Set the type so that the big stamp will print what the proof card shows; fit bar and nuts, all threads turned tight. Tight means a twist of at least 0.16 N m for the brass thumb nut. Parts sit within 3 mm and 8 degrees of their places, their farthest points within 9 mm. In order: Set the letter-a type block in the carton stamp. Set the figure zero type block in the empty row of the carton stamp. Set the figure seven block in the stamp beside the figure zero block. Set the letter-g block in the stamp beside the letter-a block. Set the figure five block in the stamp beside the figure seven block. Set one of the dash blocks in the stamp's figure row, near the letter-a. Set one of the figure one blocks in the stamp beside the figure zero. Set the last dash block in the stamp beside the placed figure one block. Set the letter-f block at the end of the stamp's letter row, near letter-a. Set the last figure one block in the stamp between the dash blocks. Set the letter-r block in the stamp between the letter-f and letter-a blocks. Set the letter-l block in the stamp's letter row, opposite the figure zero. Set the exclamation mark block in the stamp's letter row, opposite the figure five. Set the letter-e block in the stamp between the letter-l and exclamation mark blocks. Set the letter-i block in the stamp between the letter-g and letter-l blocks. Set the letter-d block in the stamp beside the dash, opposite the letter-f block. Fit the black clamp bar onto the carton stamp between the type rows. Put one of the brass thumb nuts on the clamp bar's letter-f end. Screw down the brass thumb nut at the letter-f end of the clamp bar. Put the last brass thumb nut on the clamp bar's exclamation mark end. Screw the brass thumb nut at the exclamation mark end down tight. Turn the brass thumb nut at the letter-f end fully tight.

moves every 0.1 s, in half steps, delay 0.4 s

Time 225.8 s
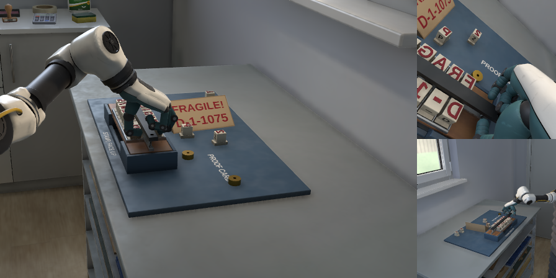C524 R476615513500600500594500533017t517524606i517570607m507543574r490540566l479539559e418581433

Rt500505500i500495500
R497498502
Ri500495500
Ri500495500
Rt500501500i500495500
Rt500502500i500495500
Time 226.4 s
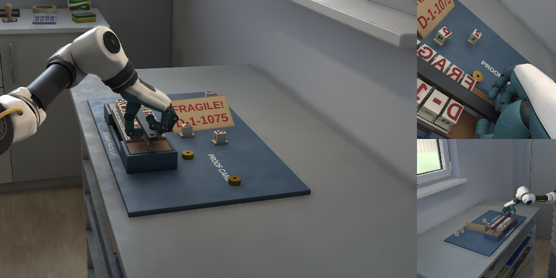C524 R476615513500600500594500533016t517525606i517569607m507543574r490540566l479539559e418581433

Rt500503500i500495500
Rt500500499i500499499
Rt501502498i501497498m500500499r500500499l500500499
Rt501504497i501496497m500500497r500500497l501500497
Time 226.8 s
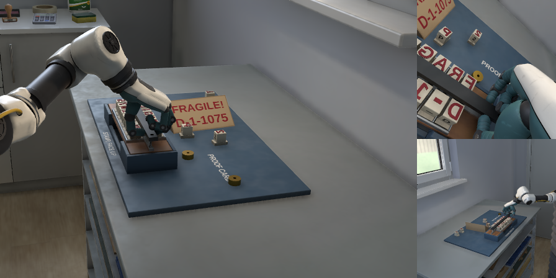C524 R476615513500600500594500533008t517530607i518562608m507543574r490540566l479539559e418581433

hold
Rt500504499i501495498m500500497r500500497l501501497
Rm500500497r500500497l501501497
Rm500500497
Rm500500497r500500497l500500498
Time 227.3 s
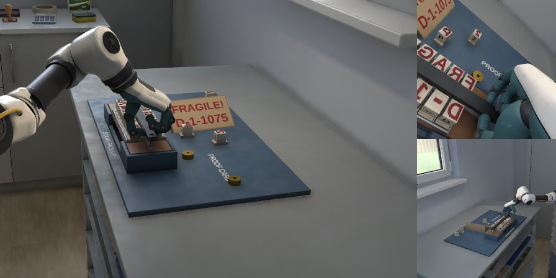C524 R476615513500600500594500533006t518531606i518561608m507543573r490540565l479539558e418581433

hold
Rm500500497r499501497l500500498
hold
R498498504
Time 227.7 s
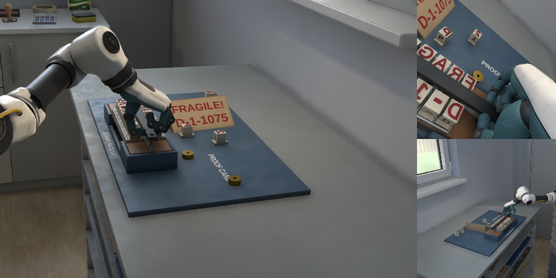C524 R476615513500600500594500533006t518531606i518561608m507543568r491540560l479540554e418581433

R496498508m500501498r500501499l500501499
R494498512
R494498512
R494498512m500501499r500501499l500501499
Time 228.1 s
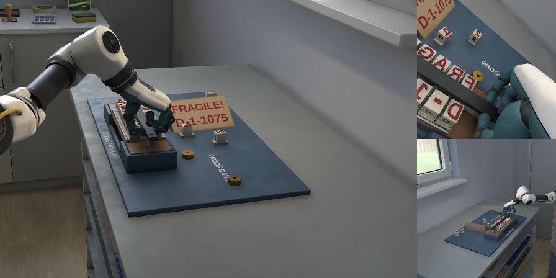C524 R476615513500600500594500533006t518532606i518561608m507543565r490541557l479540552e418581433

R496498508
R498498507
R497496505
hold
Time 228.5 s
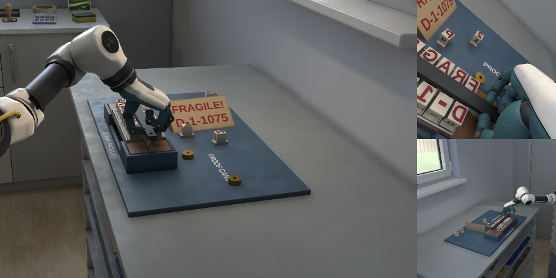C524 R476615515500600500594500533006t518532606i518561608m507544563r490542557l478541551e416583436

R498496504
hold
hold
hold
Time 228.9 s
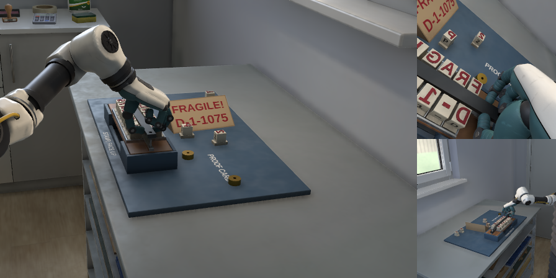C524 R475615516500600500594500533007t518531607i518561608m507545563r490542556l478542551e414585438

R498498501500502500500
hold
R498502501
R498506501
R498510501
R498510501
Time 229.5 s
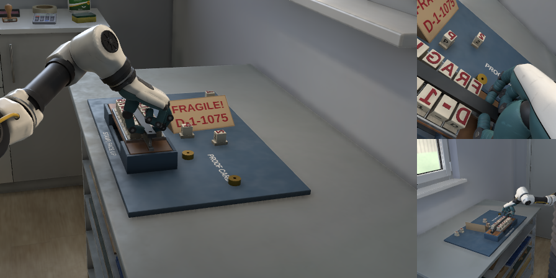C524 R475616516500600500595500532007t518532607i519561608m507545563r490542556l478542551e414585438

R497510502
R497510502
R498510501
R498510501
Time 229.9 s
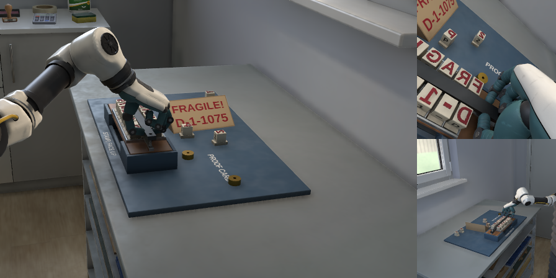C524 R475617516500600500595500532007t518532607i519561608m507545563r490542556l478542551e413585438

R498510501
hold
hold
Rt500502499i500495498r500501500
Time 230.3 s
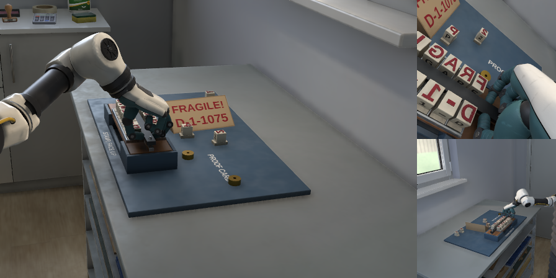C524 R475620516500600500595500532007t518532607i519561608m507545563r490542556l478542551e411586439

R498498501t500501499i500498499
Rt500499500i500501500r500499500
R498496501t500496501i500503500r500499500
R500482503t500495501i500505500
R500462503t499492500i499508500m500499505r500499502l500499501
R500436503t499496500i499506500m500498507r500499506l500498505
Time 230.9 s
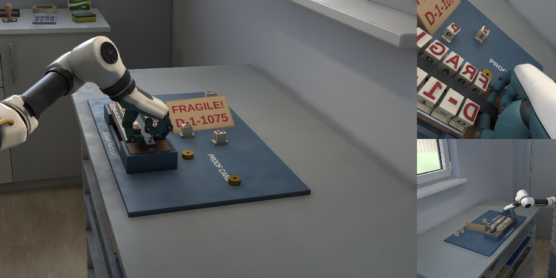C524 R475621516500600500595500532007t518532606i518561608m507545563r490543556l478542551e411586439

R500422503498500501500t499498499i499503500m500498508r500499505l500499504
R500428503m500500506l501499506
R498446501m500501504r500500502
R497470502l501499504
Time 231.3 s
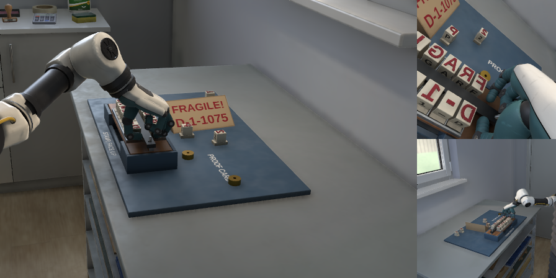C524 R475618516500600500595500532015t518526607i518567608m507545564r490542556l478541551e413586438

Rm500500502r500500502l500500502
Rr500500502
hold
Rr500500502
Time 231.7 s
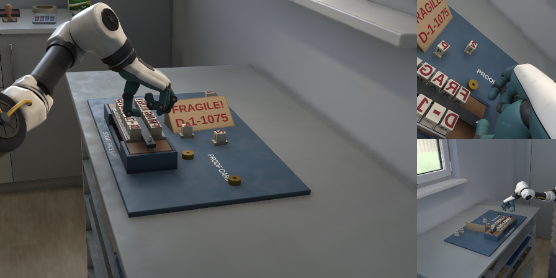C524 R475605515500600500595500532018t517524606i517570608m507543573r490541562l479539557e422580436

Rt501500501i500501502
Rt501495509i498508510
Rt502482517i497521517
Rt499471516i499528513
Rt498471507i501522505
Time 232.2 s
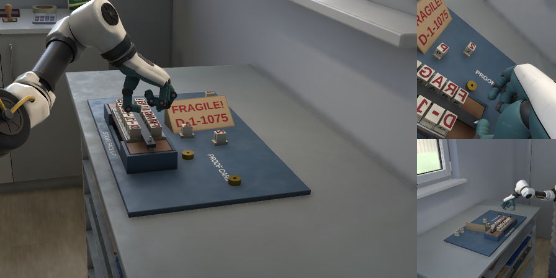C524 R475604516500600500595500532018t517524606i517570608m507543574r490540565l479539559e423580437

Rt497483500i501513499
Rt498492498i500506499
hold
hold
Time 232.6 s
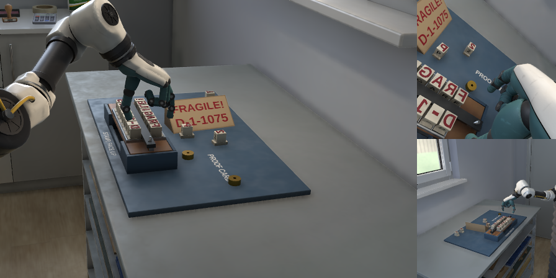C524 R475604516500600499595500532061t517496625i515599625m507543574r490541566l479539559e423580437

R501498502500502500500t500502500i500499500
R515498496500506500500t500516501i500488501
R534500488500512500500i500488501
R564502478500520500500t500514500i500489500
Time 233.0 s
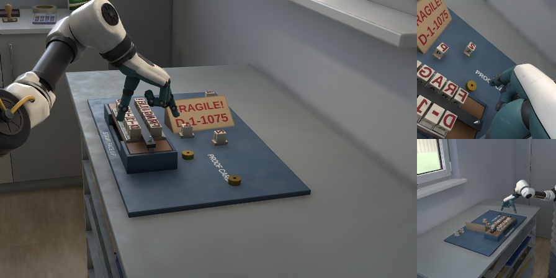C524 R475604516500600499595500532071t515488623i515604624m507543574r490541566l479539559e423580437

R588502469502528499500t500513500i500490499
R603502462502534499500t500507500i500489500
R606502460500536500500t500507500i500489500
R609504460500538500500t500504500i500495500
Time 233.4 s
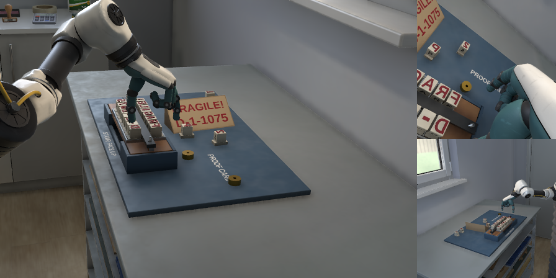C524 R482604513499600500597501525048t515504624i515591626m507543574r490541566l479539559e430574433

R610506459500538500500i500497500
R600516465499534498500t500499500
R585528469499528498500t500503500i500494500m500500499r500500499l500500499
R551546480499518498500t500502500i500499500m499500500r499500500l501500500
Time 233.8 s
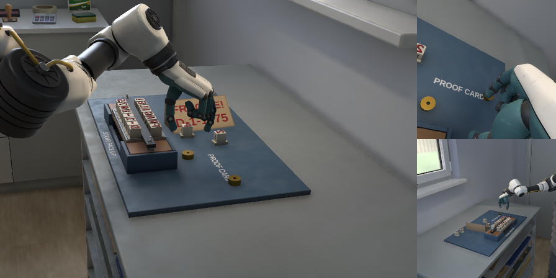C524 R500605506499600500600501504034t515513624i515579625m507543574r490541566l479539559e440563430

R524556491499508498500t500505500i500496500m500500499
R504556499t500501500i500503500m500500501r500500501l500500501
R498546501i500502500
R496524501t500499500
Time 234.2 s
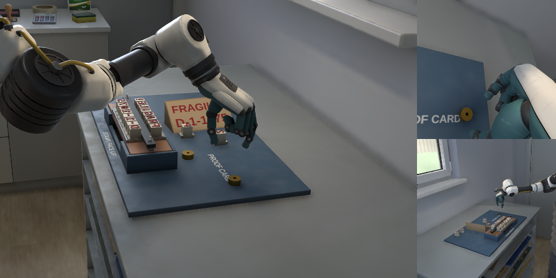C524 R520611498499600500598501481028t515516624i515575625m506543574r490540565l479539559e443566440

R496508501t500499500
Rm500500499
hold
hold
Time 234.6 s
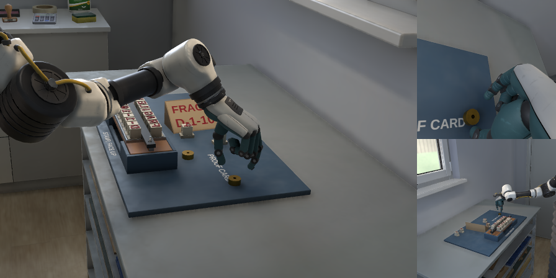C524 R521620497499600500598501480028t515517624i515577625m506543575r490540566l478539560e439572444

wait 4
R497510500t500505500i500495500
R499524498
R499532498502502499500t500505500i500495500
R500530500t500504500i500495500
R500518500t500504500i500495500
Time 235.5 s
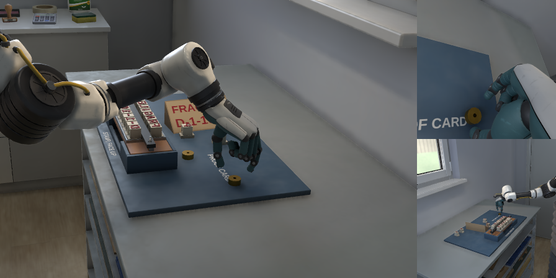C524 R521621497500600500598500480029t515517624i515577625m506543574r490540566l478539560e438573444

Rt500504500i500495500
R498498501t500504500i500494500
Rt500504500i500494500
Rt500504500i500494500
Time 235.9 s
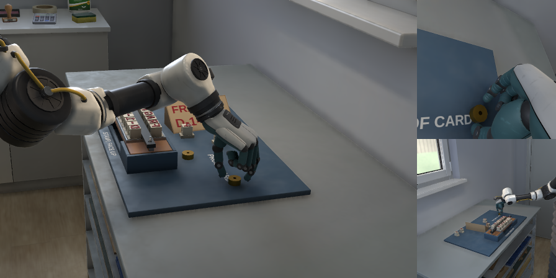C524 R521626497500600501598500480020t515522624i515571626m506543574r490540566l478539560e436575446

Rt500501499i500497499
Rt501506499i501494498m500500499r500500499l500500499
Rt501511497i502490496m500500497r500500497l501500497
Rt501513497i502489497
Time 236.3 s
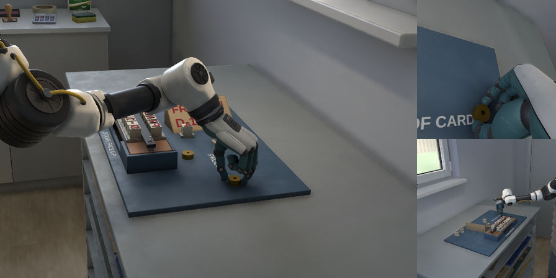C524 R521628497500600501598500479013t515526625i515565626m506543574r490540566l478539560e436576447

Rm500500497r500500497l501500497
Rm500500497r500500497l501500498
Rm500500497r500500497l500500498
Rm500500497r500500497l500500498
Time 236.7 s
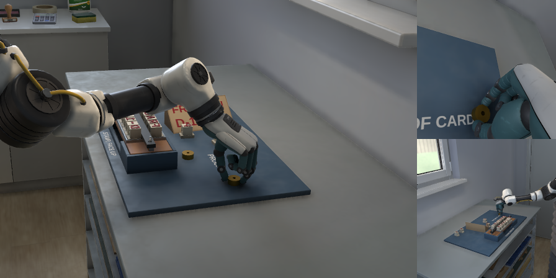C524 R521628497500600501598500479011t515527624i516562625m506544572r490540564l479539558e436576447

R498486501
R498468501m500500497r500501497l500501498
R498442501
R497418500t502512497m500500497l500501498
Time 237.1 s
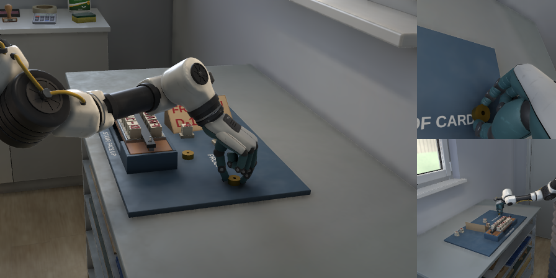C524 R521628497500600501598500479011t515528624i516563625m507544569r490540561l479540555e436576447

R491410502497498500500m500501498r499501498l500501498
R481422505498494501500
R457440513498486501500
R426456523500474500500m500501499r500502499
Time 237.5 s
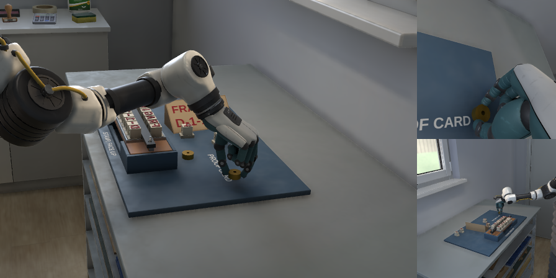C524 R521621497500600501598500480011t515528624i516563625m507544565r491541558l479540553e439571443

R401474530500466500500
R385486535498462501500
R383496536500460503500
R383498539501460502500
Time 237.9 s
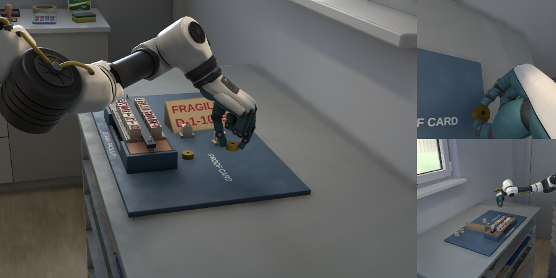C524 R517608498500600500599500484011t515528624i516563625m507545564r490542556l478541551e443564437

R393502536501462502500
R408506532501468502500t503511498
R435510524500476500500
R461516515
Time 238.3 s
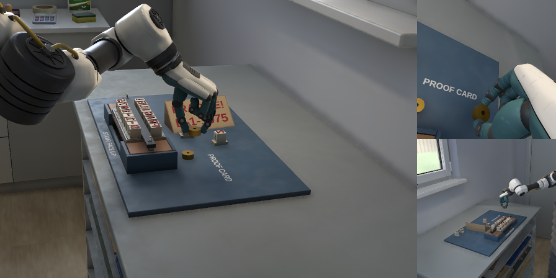C524 R497604504500600499600500508012t515528624i516563625m507545563r490543556l478541551e442556426

R483516508498494501500
hold
hold
hold
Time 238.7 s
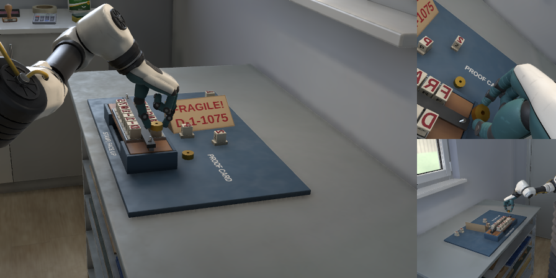C524 R479606510500600500595500530012t516528624i516563625m507545563r490543556l478541551e432567425

hold
hold
hold
R498498504
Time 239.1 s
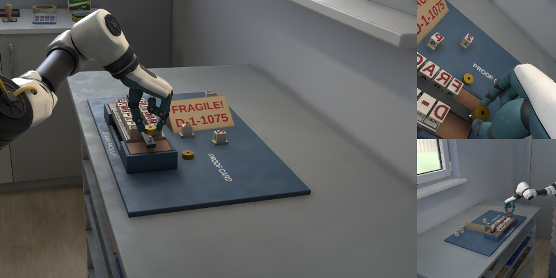C524 R477608511500600499595500532012t516528625i516563625m507545563r490543556l478541551e428571427

hold
R498498504
R498498504
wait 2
R498500504
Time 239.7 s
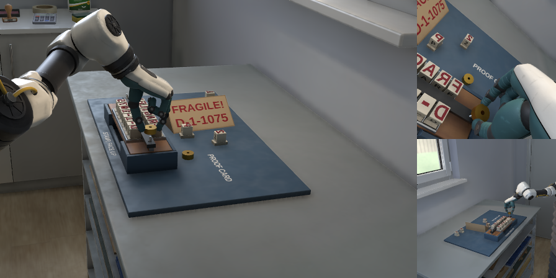C524 R477608511500600500595501532012t516528625i516563625m507545563r490543556l478541551e427572427

R498504504500502500500
R498508504
R498510501
R498510501
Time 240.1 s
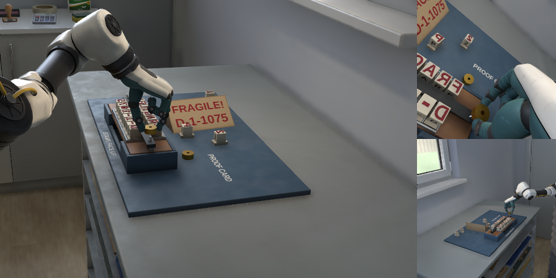C524 R477608511500600499595500532012t516528625i516563625m507545563r490543556l478541551e427573428

R498510501
R498510504
R498510504502500499500
R497510502
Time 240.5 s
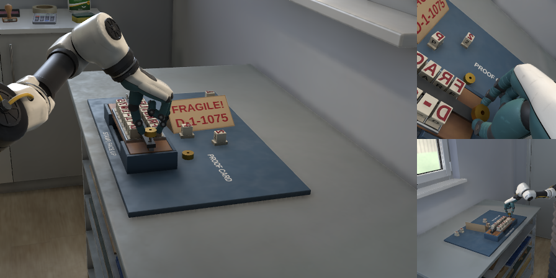C524 R477610511500600500595500532012t516528625i516563625m507545563r490543556l478541551e425575429

R498506501
hold
R500498503
hold
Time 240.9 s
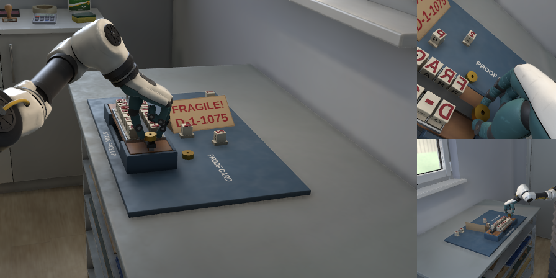C524 R477613511500600500595500532011t516528625i516563625m507545563r490543556l478541551e422577430

hold
hold
hold
hold
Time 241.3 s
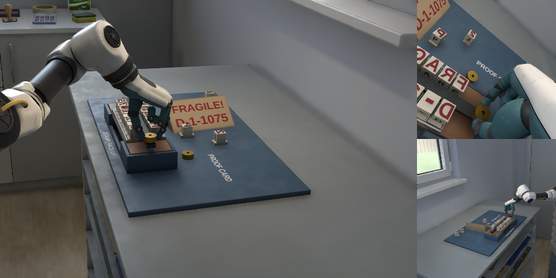C524 R477613511500600500595500532012t516528625i516563625m507545563r490543556l478541551e422577430

Rt501505499i501495499m500500501r500500501l500500501
Rt500496500i500504500m500500502r500499502
Rt499495500i501505500m500500503r500499502l500499502
Rt494497500i506503500r500499502l501499502
Rt488502500i511499500m500500502r500500502l501499502
Rt485506500i513494500m500500502
Rt490508500i510492500r500500501l500500501
Rt497508500i503492499m500500502r500500501l500500501
Rt505510499i497491498r500500501
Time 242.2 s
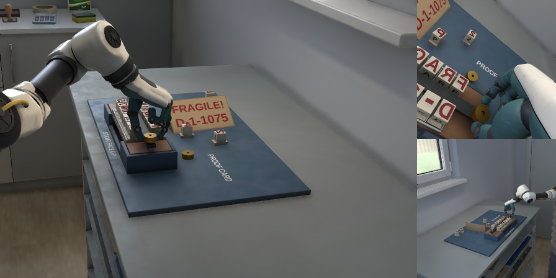C524 R477613511500600500595500532018t514524625i518567626m507545565r490542558l478541553e422577430

Rt508511499i494490497r500500501
Rt509507499i495493498l500500501
Ri495494498
Rt509506499i494494498r500500501
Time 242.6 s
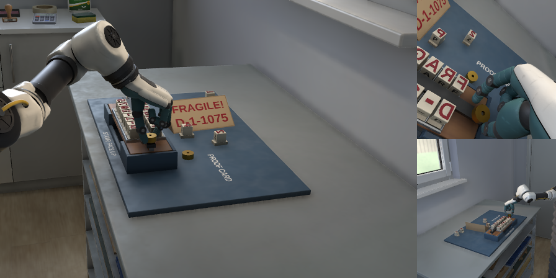C524 R477613511500600500595500532005t501532625i531558625m507545568r490542560l478540555e422577430

Rt510506499i494494498
Rt512507498i494494497m500500501
Rt512508498i493494497
Rt512509498i494493497
